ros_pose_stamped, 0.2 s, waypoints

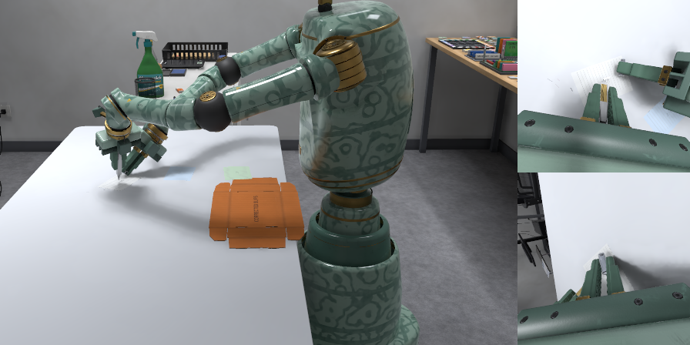R 665 -9 781, 64 31 -70, -54 -46 -70, 10. L 670 58 824, 16 -40 -90, -82 -56 10, 12. Base. Camera 307 1592 1405, -2 -93 -37, -100 2 0
right_pose: {position: {x: 0.6649, y: -0.0090, z: 0.7808}, orientation: {x: -0.822, y: 0.418, z: -0.233, w: 0.309}}
right_gripper: {position: 0.0096}
left_pose: {position: {x: 0.6697, y: 0.0580, z: 0.8240}, orientation: {x: 0.868, y: -0.446, z: 0.168, w: 0.142}}
left_gripper: {position: 0.0118}
base: {forward: 0.0000, left: 0.0000, turn_left: 0.000}

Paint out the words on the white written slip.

right_pose: {position: {x: 0.6647, y: -0.0093, z: 0.7783}, orientation: {x: -0.823, y: 0.419, z: -0.229, w: 0.308}}
right_gripper: {position: 0.0004}
left_pose: {position: {x: 0.6620, y: 0.0445, z: 0.8219}, orientation: {x: 0.866, y: -0.449, z: 0.169, w: 0.142}}
left_gripper: {position: 0.0003}
base: {forward: 0.0002, left: -0.0001, turn_left: 0.000}
